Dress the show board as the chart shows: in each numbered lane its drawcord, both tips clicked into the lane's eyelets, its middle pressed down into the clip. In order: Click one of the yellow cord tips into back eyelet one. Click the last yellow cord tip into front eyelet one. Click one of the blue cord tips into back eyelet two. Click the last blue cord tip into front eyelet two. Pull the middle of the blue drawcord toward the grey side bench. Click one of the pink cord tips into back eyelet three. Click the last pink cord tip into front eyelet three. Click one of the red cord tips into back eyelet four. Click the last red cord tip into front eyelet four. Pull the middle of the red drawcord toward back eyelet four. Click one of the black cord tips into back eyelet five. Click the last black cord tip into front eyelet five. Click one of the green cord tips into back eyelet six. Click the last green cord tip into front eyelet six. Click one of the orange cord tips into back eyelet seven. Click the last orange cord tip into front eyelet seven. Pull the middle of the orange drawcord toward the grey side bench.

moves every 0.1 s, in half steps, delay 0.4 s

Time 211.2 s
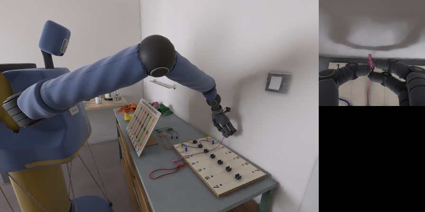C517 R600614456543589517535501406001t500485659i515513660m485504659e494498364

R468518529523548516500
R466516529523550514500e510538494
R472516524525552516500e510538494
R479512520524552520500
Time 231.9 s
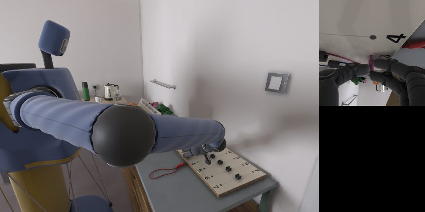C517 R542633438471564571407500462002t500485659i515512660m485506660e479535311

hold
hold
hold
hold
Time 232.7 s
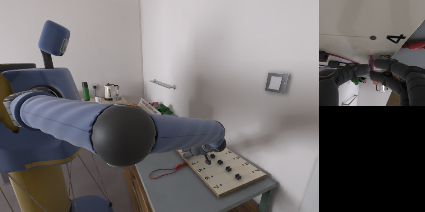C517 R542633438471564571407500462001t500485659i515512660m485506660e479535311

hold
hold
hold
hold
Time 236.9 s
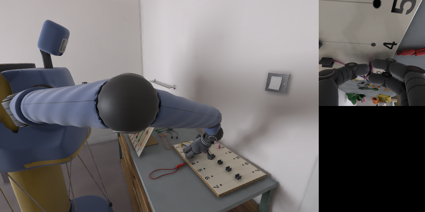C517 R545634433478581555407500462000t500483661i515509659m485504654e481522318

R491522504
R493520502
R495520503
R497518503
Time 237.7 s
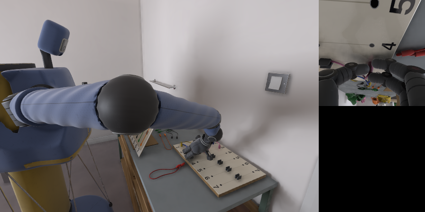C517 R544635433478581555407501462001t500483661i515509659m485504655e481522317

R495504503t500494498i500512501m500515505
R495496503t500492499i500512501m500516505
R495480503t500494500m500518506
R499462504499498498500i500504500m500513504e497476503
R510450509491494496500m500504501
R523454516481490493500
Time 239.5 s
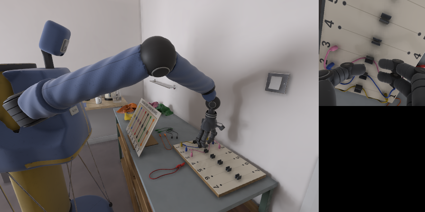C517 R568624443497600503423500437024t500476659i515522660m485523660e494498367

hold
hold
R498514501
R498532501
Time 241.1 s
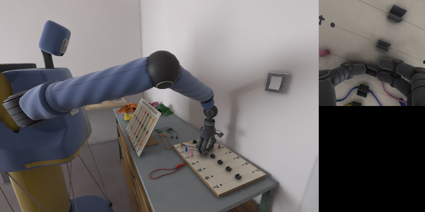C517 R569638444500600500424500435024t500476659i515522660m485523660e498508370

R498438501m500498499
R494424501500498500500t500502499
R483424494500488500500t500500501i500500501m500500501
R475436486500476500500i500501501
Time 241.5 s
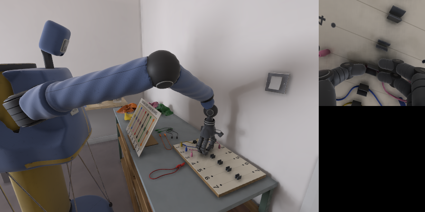C517 R569636444500600500424500435024t500476659i515522660m485523660e498508369

R464462479500466500500e482464479
R457486475500460502500
R447502473498452501500
R440508465500444500500e489508444
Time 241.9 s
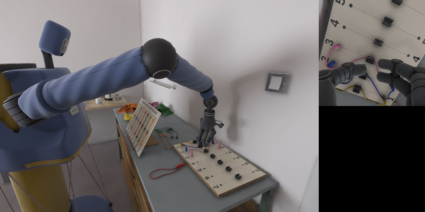C517 R567622443500600500428501431021t500478658i515521660m485521660e495500367

R435508464500440500500e485512433
R432512459500438502500
R431510461500436502500e481504442
R431510463500436502500e483518434
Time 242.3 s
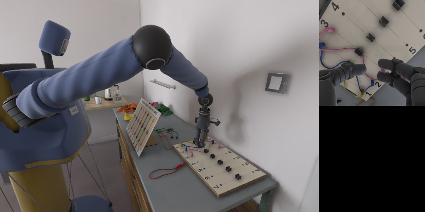C517 R558620437500600500453500412022t500477659i515521660m485522660e490492360

R433510461500436500500
R437510462500440500500
R444508468500448502500e482504457
R453506474498456501500e490526456
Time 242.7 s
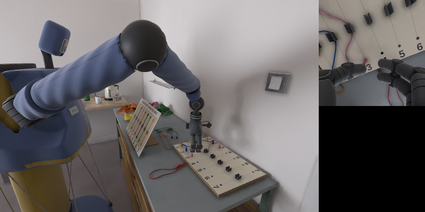C517 R544622428500600500497500400022t500477659i515522660m485522660e486493346

R465504481498468501500e494530464
R476502488500480502500e495516478
R486498497500490502500
R494498501
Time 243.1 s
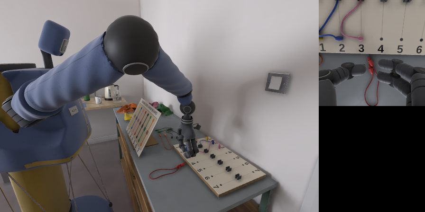C517 R532624420501600500538500408022t500477659i515522660m485522660e481493334

R498498501500500500500
hold
R498500501
R501512504500506500500
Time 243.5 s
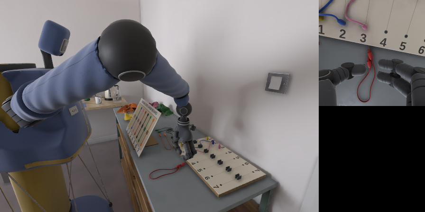C517 R527625418500600500550500414022t500477659i515522660m485522660e480496329

R502526509500514500500
R504546511500522500500
R505558514500526500500
R504554511500520500500
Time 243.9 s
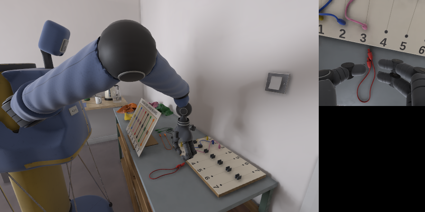C517 R528626418500600500550500413022t500477659i515522660m485522660e480497329

R501542506500512498500
R498530501
R498522500
R501512496
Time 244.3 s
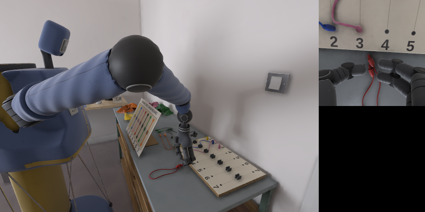C517 R529637420499600500536500407022t500477659i515522660m485522660e484503331

R502502492
hold
hold
hold
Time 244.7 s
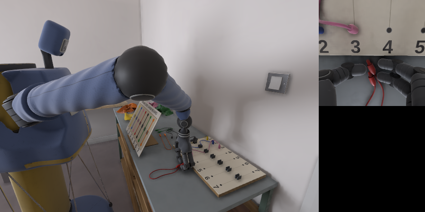C517 R529643420500600500533500405022t500477659i515522660m485522660e486508332

hold
hold
R500498498t500504500i500496500m500496500
R501498496t500505500i500495500m500495500
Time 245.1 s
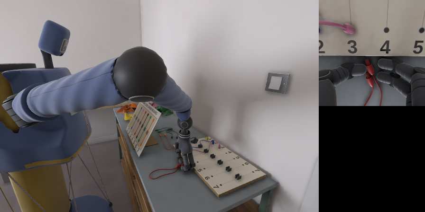C517 R529643419500600501533500405022t500477659i515522660m485521660e485509331

Rt500505500i500495500m500495500
R498496500t500504500i500495500m500495500
R498488501t500503500i500495500m500495500e499492504
R498480500t500503500i500495500m500495500
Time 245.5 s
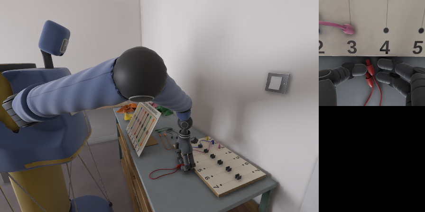C517 R530643419500600500533500406018t500479659i515520660m485520660e485509331

R503476488498498500500t500504500i500495500m500495500
R506480475t500504500i500495500m500495500
R509488461500496500500t500500499i500499499m500499499
R511496453500494500500t500502498i500498499m500498499
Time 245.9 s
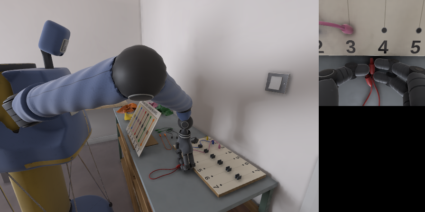C517 R530642418500600500533500405007t500484659i515514660m485514660e485508331

R513502454500494500500t500502498i500498499m500498499
R512506460500496500500
R506512475
R500516492t500501500
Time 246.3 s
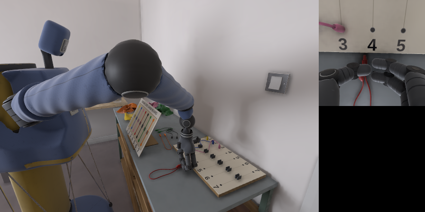C517 R532639412500600500535500406000t500487659i515509660m485509660e483506327

R498510500
hold
Ri500499500m500499500
hold
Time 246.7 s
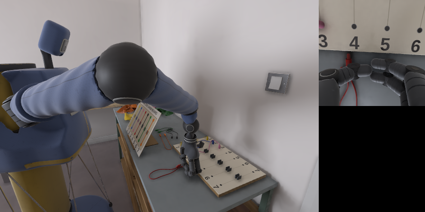C517 R534642405500600500537500407000t500489657i515508659m485507659e480507322

hold
Rt500501500
R500490502500498500500t500499500i500501500m500501500
R497474503t500494501i500507501m500507501
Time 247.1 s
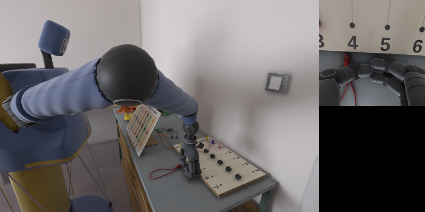C517 R534643405500600500537500407000t500490657i515507659m485507659e480508322

R493456511t500489501i500513501m500513501e495476505
R489442522t500489501i500513501m500513501
R483440535
R479446544
R478460542
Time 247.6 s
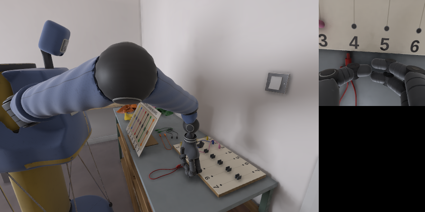C517 R534640405500600500538500408001t500486658i515510660m485510659e480507322

R484470533
R490480518
R494490509
R497496503
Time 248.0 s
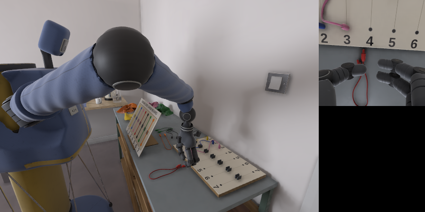C517 R530629412500600500538500408021t500477658i515521660m485521660e479500324

hold
hold
R497510503500510500500
R498524508500520500500
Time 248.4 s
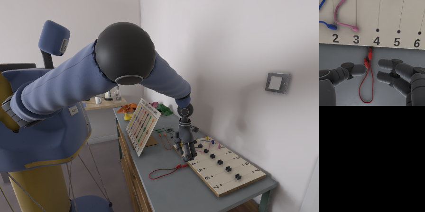C517 R529626415500600500538500407021t500477658i515521660m485521660e479498327

R497540512500530500500
R497548514500536500500e520534513
R497552512500532500500
R498548508500522498500
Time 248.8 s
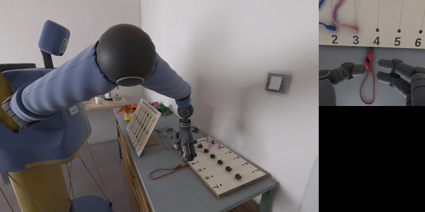C517 R529627416500600500534500406021t500477658i515521660m485521660e480499327

R497540503
R498528501
R498514500500498500500
R498502500500494500500
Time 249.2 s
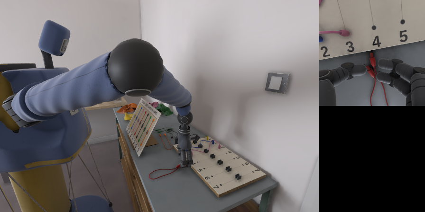C517 R529638418499600500512500401021t500477658i515521660m485521660e483505329

R498498500500492500500
R498498500500492498500m500501500
R498498500500494498500i500501500
R498496500500494500500
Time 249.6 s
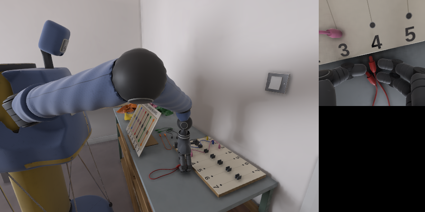C517 R529643418500600500510500400021t500477658i515521660m485521660e485510330

R500496500500492500500
R500498500500492500500
R498498500500494500500
R498496500500494500500
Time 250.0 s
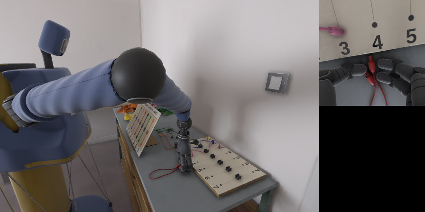C517 R529643418500600500515500401021t500477658i515521660m485521660e485509329

R498498500500492500500
R498498500498492500500
R498498500498494500500
R498496500500494500500
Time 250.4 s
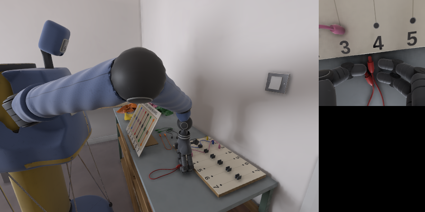C517 R529643417500600500520500402022t500477658i515522660m485522660e485509329

R498496500500494500500
R498498500500494500500
R498498501500496500500
hold
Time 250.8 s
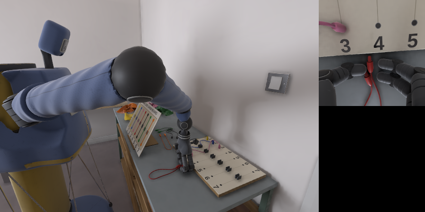C517 R529643417500600500525500403022t500477658i515522660m485522660e485509330

hold
R496498501t500505500i500495500m500495500
hold
R496496501i500495500m500495500
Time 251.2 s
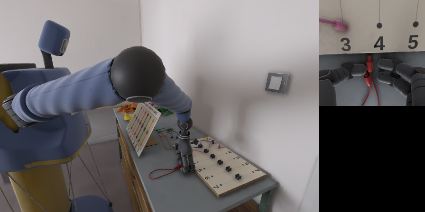C517 R529643417500600500529500404022t500477658i515522660m485522660e485509329

Rt500503500i500495500m500495500
R498490501t500503500i500495500m500495500
R498482501t500503500i500495500m500495500
R498474501t500503500i500495500m500495500
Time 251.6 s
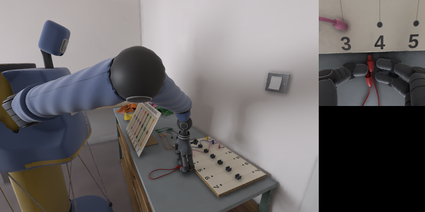C517 R528643417500600500529500404014t500481658i515518660m485518660e484509329

R498470501t500504500i500495500m500495500e494484499
R500464502t500499500i500500499m500495500e492480498
R500458502i500500499m500495500e490478498
R498462501m500495500
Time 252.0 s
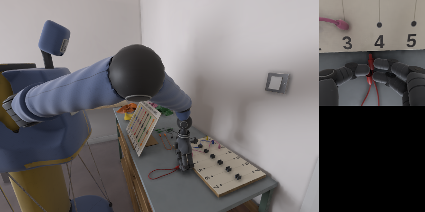C517 R528641417500600500529500404005t500484659i515513660m485512660e484508329

R498470501t500502499i500499500m500500499
R498482501t500504498i500497499m500500499
hold
hold
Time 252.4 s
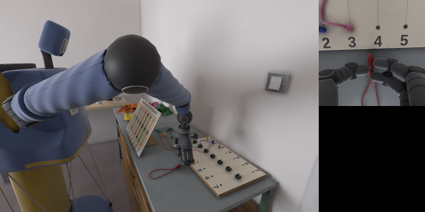C517 R528634417500600500529500404003t500484659i515512660m485506660e482503328

Rt500502500m500499500
hold
Ri500499500
Rt500501500
